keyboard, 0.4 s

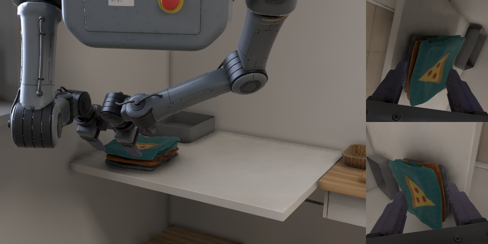R -121 488 1593, 26 66 70, -24 75 -62, 63. L -233 485 1636, 26 66 70, 24 -75 62, 63. Base. Camera 603, 0 26 97, 100 -1 0

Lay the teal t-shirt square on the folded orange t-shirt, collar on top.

R> d13 r37 s5 k5 j2 z18 L> d2 r37 w2 k6 j2 z18
